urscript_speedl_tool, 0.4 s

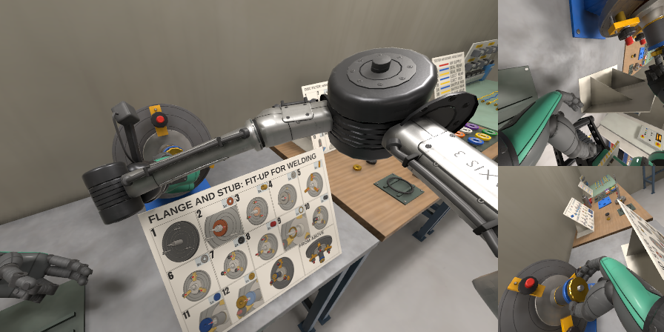R -168 292 397, -46 43 78, 89 22 40, 47, tips 15 16 124, 24 78 126, 6 79 126, -10 40 66, -21 39 59. L -323 381 168, 94 -6 -32, -23 -83 -50, 75, tips 15 -2 124, 23 -92 126, 6 -91 125, -10 -40 66, -22 -39 60. Base. Head -10 36. Camera 544, 0 62 78, 100 -1 0

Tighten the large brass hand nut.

speedl(in_tool([0.004, 0.002, -0.001, 0.00, -0.02, 1.58]), a=5) # right
rq_move(182) # right
set_thumb([0.005, 0.055, -0.016]) # right
set_index([-0.003, -0.037, -0.008]) # right
set_middle([0.001, -0.035, -0.009]) # right
set_ring([0.000, 0.000, -0.012]) # right
set_little([0.002, 0.000, -0.008]) # right
speedl(in_tool([0.000, 0.000, 0.000, 0.00, 0.00, 0.00]), a=5) # left
rq_move(56) # left
set_thumb([0.000, 0.000, 0.000]) # left
set_index([0.000, 0.000, 0.000]) # left
set_middle([0.000, 0.000, 0.000]) # left
set_ring([0.000, 0.000, 0.000]) # left
set_little([0.000, 0.000, 0.000]) # left
set_base([0.000, 0.000, 0.000])
set_head([0.00, 0.00])
